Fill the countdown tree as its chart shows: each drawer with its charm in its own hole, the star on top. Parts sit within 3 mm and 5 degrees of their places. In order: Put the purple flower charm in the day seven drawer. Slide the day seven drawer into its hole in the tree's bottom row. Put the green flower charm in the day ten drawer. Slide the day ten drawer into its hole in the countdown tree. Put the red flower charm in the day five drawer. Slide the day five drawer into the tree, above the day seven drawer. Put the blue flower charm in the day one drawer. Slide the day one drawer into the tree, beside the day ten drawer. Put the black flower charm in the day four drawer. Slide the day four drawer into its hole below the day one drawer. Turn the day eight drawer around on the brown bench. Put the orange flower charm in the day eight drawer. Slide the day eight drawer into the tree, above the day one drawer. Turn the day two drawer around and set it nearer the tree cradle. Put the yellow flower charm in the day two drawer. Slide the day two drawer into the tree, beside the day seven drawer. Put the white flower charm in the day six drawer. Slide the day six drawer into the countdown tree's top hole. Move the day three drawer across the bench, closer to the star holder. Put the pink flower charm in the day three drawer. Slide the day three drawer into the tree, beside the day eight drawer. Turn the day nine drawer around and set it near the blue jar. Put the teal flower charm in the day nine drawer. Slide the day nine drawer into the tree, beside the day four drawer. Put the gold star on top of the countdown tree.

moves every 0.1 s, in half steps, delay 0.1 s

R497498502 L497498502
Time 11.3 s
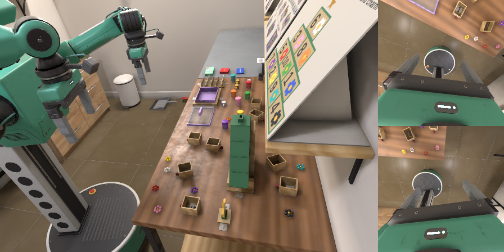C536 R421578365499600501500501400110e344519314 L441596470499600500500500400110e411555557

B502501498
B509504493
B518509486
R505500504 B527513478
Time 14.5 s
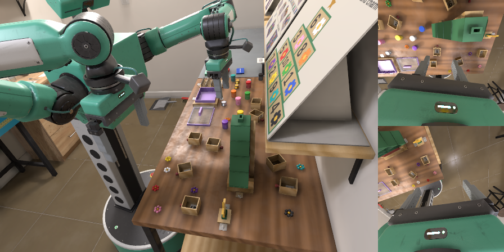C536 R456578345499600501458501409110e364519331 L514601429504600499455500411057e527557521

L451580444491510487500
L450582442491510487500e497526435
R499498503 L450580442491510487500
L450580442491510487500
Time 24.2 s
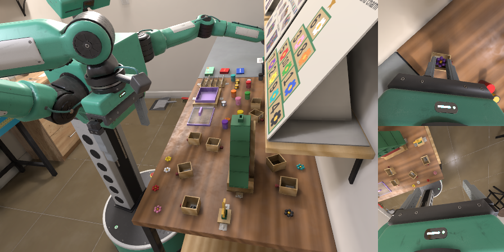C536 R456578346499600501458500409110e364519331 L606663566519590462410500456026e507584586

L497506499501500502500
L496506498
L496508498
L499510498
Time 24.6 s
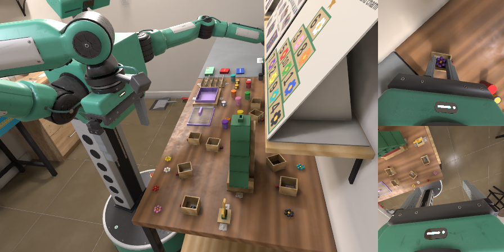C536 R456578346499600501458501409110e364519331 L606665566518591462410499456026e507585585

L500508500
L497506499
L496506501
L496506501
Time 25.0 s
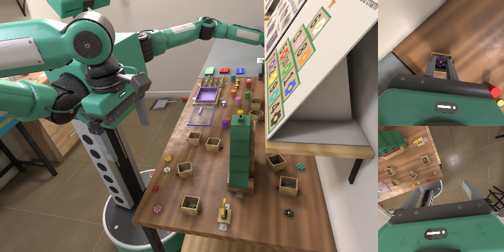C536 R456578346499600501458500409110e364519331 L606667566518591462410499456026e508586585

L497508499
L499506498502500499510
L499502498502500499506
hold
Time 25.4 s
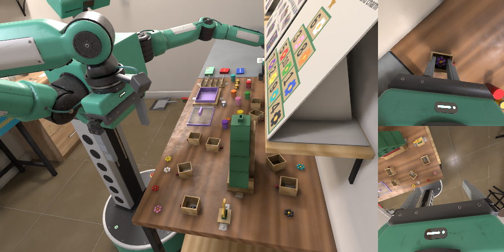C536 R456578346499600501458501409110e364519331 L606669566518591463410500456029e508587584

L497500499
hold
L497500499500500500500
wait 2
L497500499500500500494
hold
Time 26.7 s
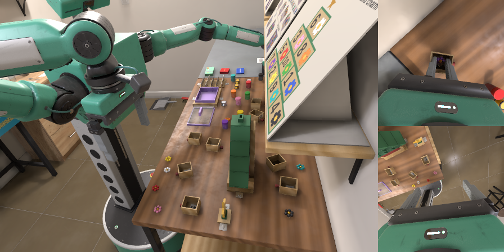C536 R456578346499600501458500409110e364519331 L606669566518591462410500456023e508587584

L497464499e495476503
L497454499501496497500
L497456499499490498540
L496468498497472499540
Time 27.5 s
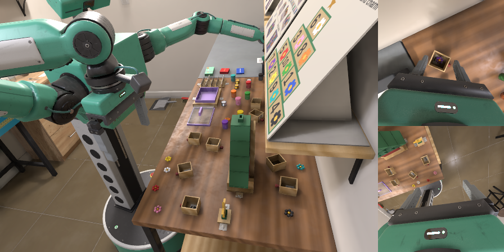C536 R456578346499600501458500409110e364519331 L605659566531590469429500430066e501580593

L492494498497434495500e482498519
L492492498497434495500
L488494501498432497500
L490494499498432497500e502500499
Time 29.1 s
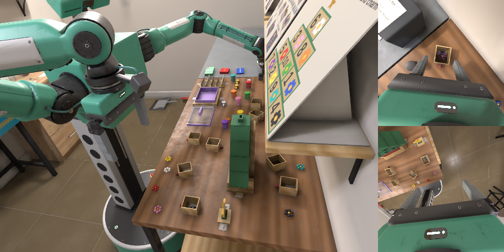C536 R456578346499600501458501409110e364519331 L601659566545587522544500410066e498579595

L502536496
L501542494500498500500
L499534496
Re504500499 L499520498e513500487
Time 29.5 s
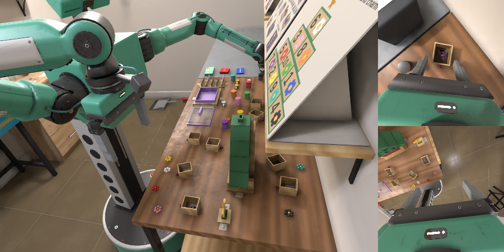C536 R456578346499600501458501409110e364519331 L601667565545587523545500411066e501581593

L497508499
L497498499500500500460
L497498499500500500460
L498496501500500500460
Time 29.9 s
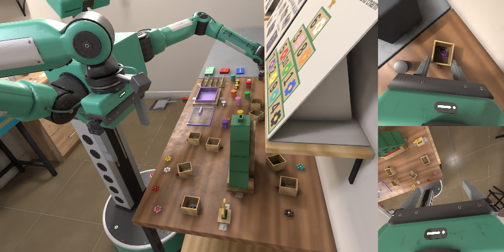C536 R456578346499600501458501409110e364519331 L601669565545587523545500411048e502581591

L500498500500500500490
L499494498500500500490
L497482499500500500490
L495468496
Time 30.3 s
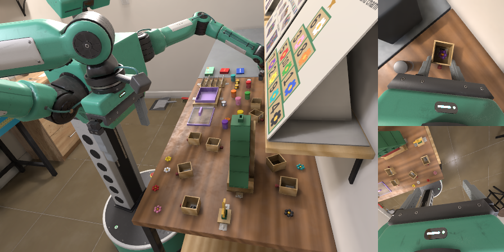C536 R456578346499600501458501409110e364519331 L601669565544587523545500411047e502581591

L477462472499506498500
L457464447501510497500
L440470424502510499500
L430476412502510499500e493488504
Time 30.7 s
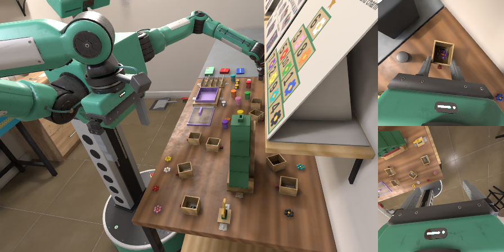C536 R456578346499600501458500409110e364519331 L595661557547586521541500409047e499579595

L426480407500510500500
L425482406500510500500
L423486405500510500500
L421488406499510498500
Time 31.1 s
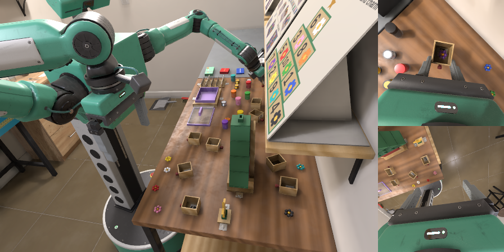C536 R456578345499600501458501409110e364519331 L582657540548586518534500406047e498578596

L420488409499512498500e522492476
L421490411500512500500
L419490410500512500500
L417492411502512499500e537494458
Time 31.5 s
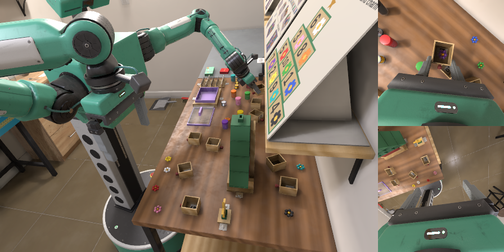C536 R456578346499600501458501409110e364519331 L565655519551585514526500404047e502577592

L415494412501514497500e539492455
L416494414499514498500e541496446
L416494414500514500500e546498436
L418494413502516499500e551494425
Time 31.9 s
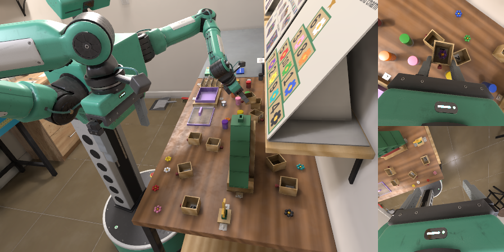C536 R456578345499600501458501409110e364520331 L545654498554584508515500401047e510576582

L419496410499518498500e550498416
L420496409499518498500e548502403
L424496407501518497500e548504391
L429494403501518497500e543502380
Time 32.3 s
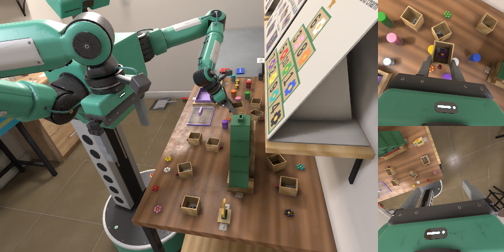C536 R456578345499600501458501409110e364519331 L530653480555583502504500400047e521575563

L435492399499518498500e534506377
L440492396499518498500e525508375
L447492391498516497500e517508374
L453492390498516497500e507502373
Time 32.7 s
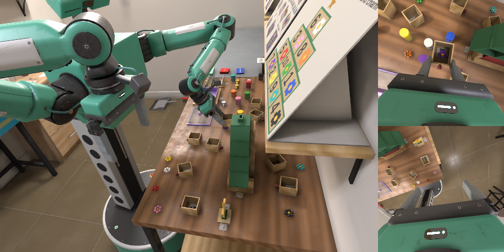C536 R456578345499600501458501409110e364519331 L514652455557582494489501401047e529576536

L465490393499516498500e498500389
L475490401499516498500e494498408
L490494430499510498500
L504494459499506498500
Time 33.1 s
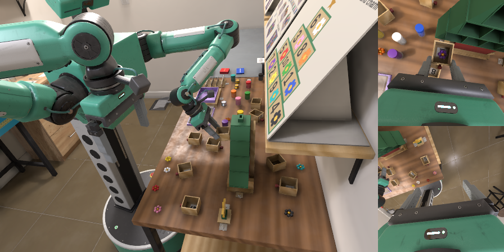C536 R456578345499600501458501409110e364519331 L508650434557581488479501402047e529577511

L506496484
L503496498
hold
hold
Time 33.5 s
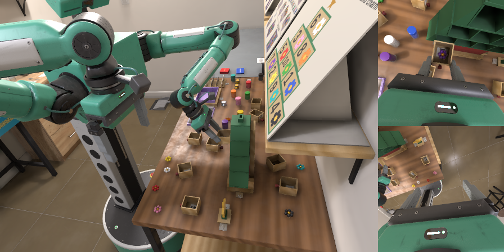C536 R456578345499600501458501409110e364519331 L509650428557581486476500403047e529577507

hold
hold
hold
L501500504
hold
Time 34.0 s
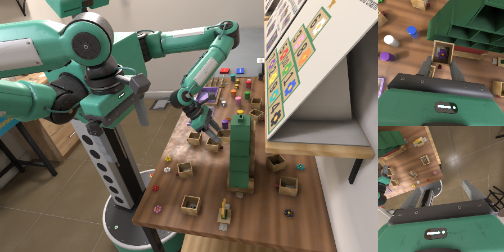C536 R456578345499600501458501409110e364519331 L509650428557581487476500403047e529577507

L501500504
hold
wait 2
L500498500
L504498495
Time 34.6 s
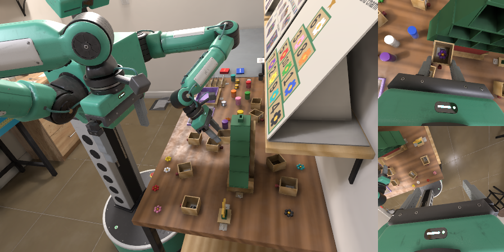C536 R456578345499600501458501409110e364519331 L509650428557581487476500403047e529577508

L506498494
L506500494
L508500497
L509500499
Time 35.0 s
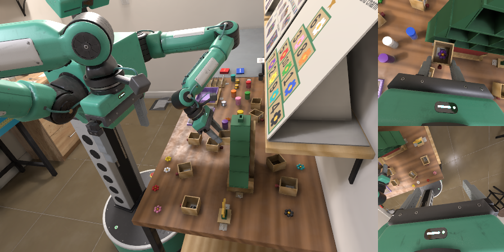C536 R456578345499600501458501409110e364519331 L510650427557581487476500403047e529577507

L507500500
L507502500
L508500502501500502500
L507496500502500506500
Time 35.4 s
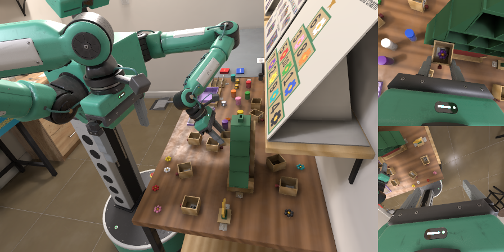C536 R456578345499600501458501409110e364519331 L512651426557581487476501403047e529577507

L507496500501500509500
L508496502502500511500
L508496502502500511500
L507496500501500509500
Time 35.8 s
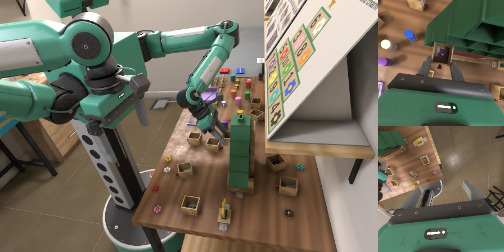C536 R456578345499600501458501409110e364519331 L514650426553584488476501403047e529577510

L507496500
L509498499501500502500
L509498499
L509498499
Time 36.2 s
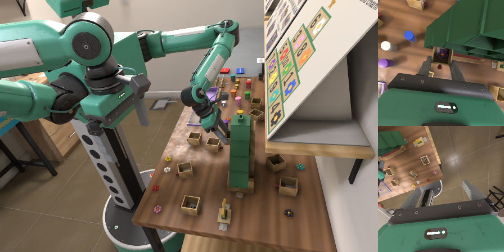C536 R456578345499600501458501409110e364519331 L516649425549586489476501403047e529576511

L510498501
L510498501e499492498
L510498501e499492498
L509498499
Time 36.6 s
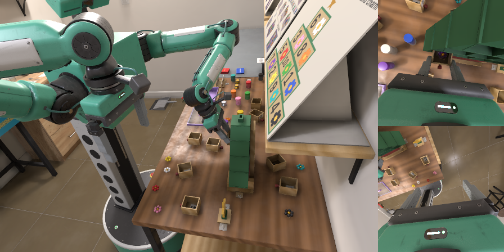C536 R456578345499600501458501409110e364519331 L518649425549587489476501403047e529576512

L509500499
L510498501500500500510
hold
hold
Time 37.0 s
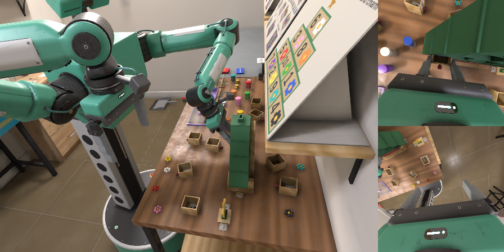C536 R456578345499600501458501409110e364519331 L520649424549587489476501403053e529575512

hold
hold
L495500503
L491502504
L491502504
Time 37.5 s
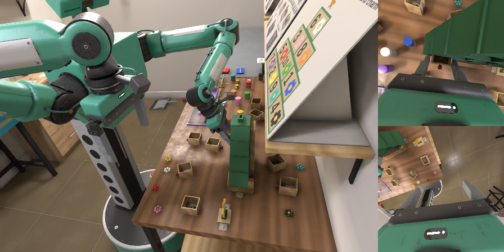C536 R456578345499600501458501409110e364519331 L520650424549587489476501403057e529575512

L491500504
L489500505
L489500505
L492500506
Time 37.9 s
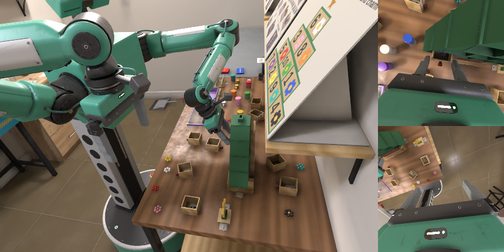C536 R456578345499600501458501409110e364519331 L518650425549587489476501403057e529576511

L492500506
L489502505
L489502505
hold
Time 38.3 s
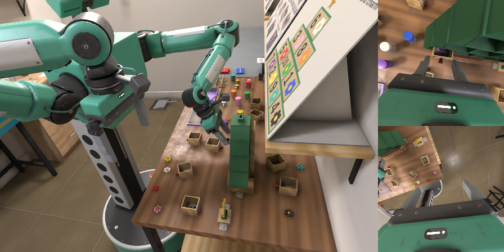C536 R456578345499600501458501409110e364519331 L516651425549587489476501403057e529577511

hold
L499498503500500500469
hold
hold
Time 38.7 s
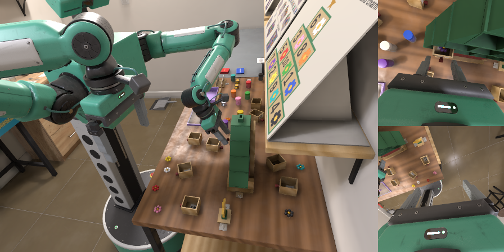C536 R456578345499600501458501409110e364519331 L516651425549587489476501403042e529577511

hold
hold
L503498501
L507498500
L509498499
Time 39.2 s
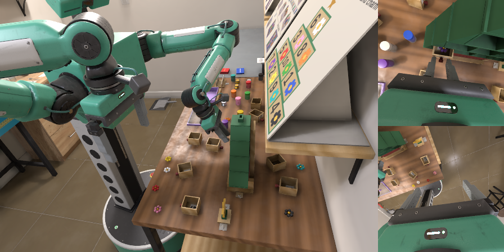C536 R456578345499600501458501409110e364519331 L516651425549587489476501403026e529577511

L509498499
L508498502
L508498502
L509498499
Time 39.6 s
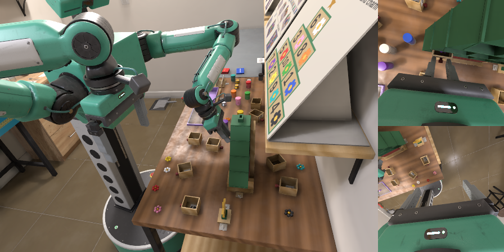C536 R456578345499600501458501409110e364519331 L518651425549587489476501403026e529577511

L509498499
L509500499
L510498501
L508498502
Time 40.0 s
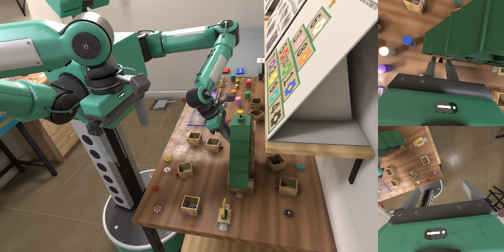C536 R456578345499600501458501409110e364519331 L520651424549587489476501403026e529577512

L507498500
hold
L503498501
hold
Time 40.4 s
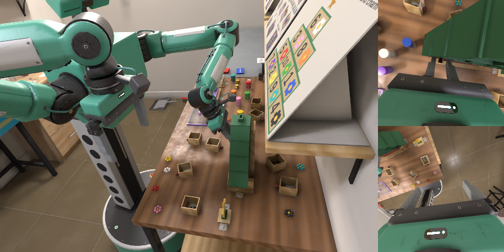C536 R456578345499600501458501409110e364519331 L521651424549587489476501403026e529577512

hold
L487498506497498499500e500498500
L472498512e498498494
L462498523498492501500e498502494
L467496537498484501513
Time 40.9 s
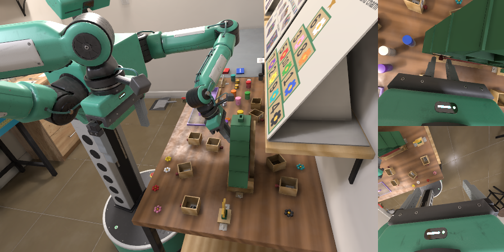C536 R456578345499600501458501409110e364520331 L519651425549587489477500403026e529577512

L488504565499474503500
L516512593499466503500e504512564
L544518603499464503500e502510583
L559518600502466503500e499506589
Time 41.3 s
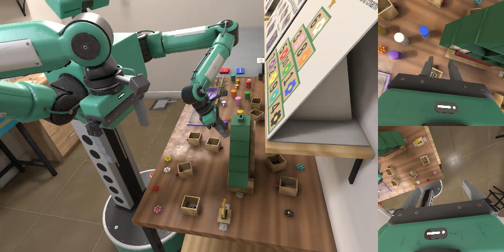C536 R456578345499600501458501409110e364520331 L515651435549587495492499400039e530578519

L571516592502468503500e494504585
L579514579499470503500e491506580
L588512574499470503500e489504570
L593510568499470503500e488504558
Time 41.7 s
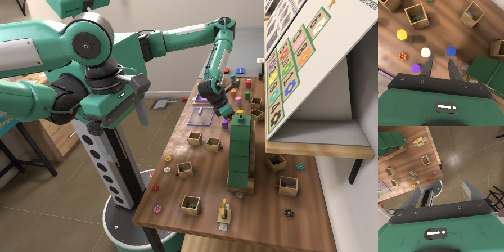C536 R456578345499600501458501409110e364519331 L529655456546588508517500401039e529579539

L598510560498468501500e490506540
L600508553500468500500e494508530
L601508548498468501500e497508517
L600510546498468501500e499506506
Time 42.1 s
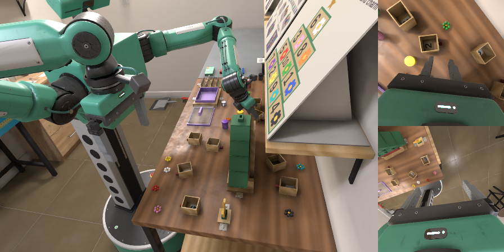C536 R456578345499600501458501409110e364519331 L553658471541589519543500410039e526580549

L594508541498470501500
L584506533498474501500
L560508522500482500500
L535508513500490500500
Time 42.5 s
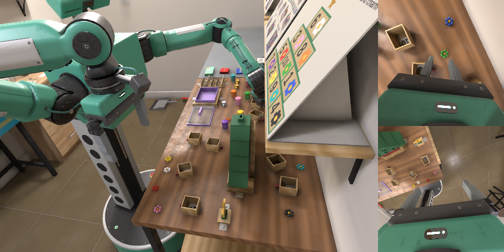C536 R456578345499600501458501409110e364519331 L572661479534590526560500420039e526582549

L514502507
L502498503499498498500
hold
hold
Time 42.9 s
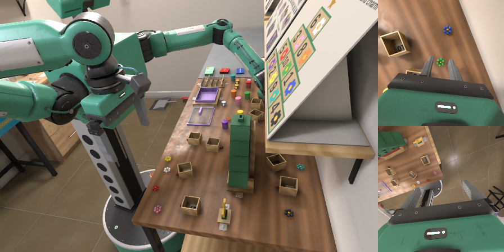C536 R456578345499600501458501409110e364519331 L579662482532591528566500425039e526583548

hold
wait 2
L499498498
L498498497
L497498499
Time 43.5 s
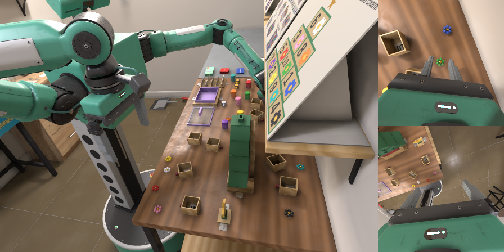C536 R456578345499600501458501409110e364519331 L579662481532590528566500425039e526584548

hold
hold
L498508501500502500500
L497522499
L497536499501502502500e503514486
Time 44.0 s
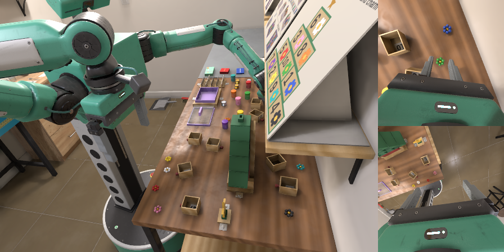C536 R456578345499600501458501409110e364519331 L579663481532590528566500425039e527584548

L499544498e504516481
L499536498500502500500
L497522499
hold
